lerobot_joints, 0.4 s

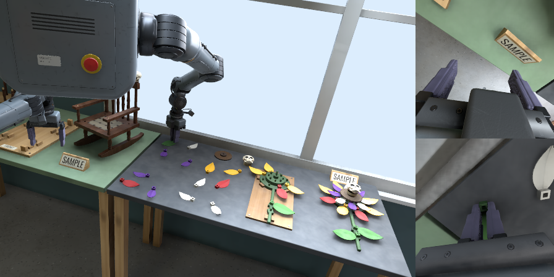R joints 60 39 -94 62 -59 -10 -17, 510 -346 17, 0 0 -100, -80 -61 0, 13. L joints -24 16 -24 132 14 -103 15, 250 170 123, 0 0 -100, 0 -100 0, 94. Torso joints 509. Base. Camera -874 -181 739, 87 -21 -45, -17 -98 13
{"right_j1.pos": 60.3, "right_j2.pos": 39.3, "right_j3.pos": -93.6, "right_j4.pos": 61.8, "right_j5.pos": -59.2, "right_j6.pos": -9.6, "right_j7.pos": -16.7, "right_grip.pos": 14, "left_j1.pos": -24.5, "left_j2.pos": 16.0, "left_j3.pos": -24.5, "left_j4.pos": 131.9, "left_j5.pos": 14.3, "left_j6.pos": -103.5, "left_j7.pos": 14.9, "left_grip.pos": 100, "t1.pos": 508.9, "forward.pos": 0.0, "left.pos": 0.0, "turn_left.pos": 0.0}

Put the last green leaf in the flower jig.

{"right_j1.pos": 61.3, "right_j2.pos": 44.7, "right_j3.pos": -94.4, "right_j4.pos": 70.2, "right_j5.pos": -59.7, "right_j6.pos": -10.8, "right_j7.pos": -12.9, "right_grip.pos": 9, "left_j1.pos": -24.6, "left_j2.pos": 16.1, "left_j3.pos": -24.5, "left_j4.pos": 131.8, "left_j5.pos": 14.3, "left_j6.pos": -103.2, "left_j7.pos": 15.0, "left_grip.pos": 100, "t1.pos": 510.0, "forward.pos": -0.2, "left.pos": 0.1, "turn_left.pos": 0.0}
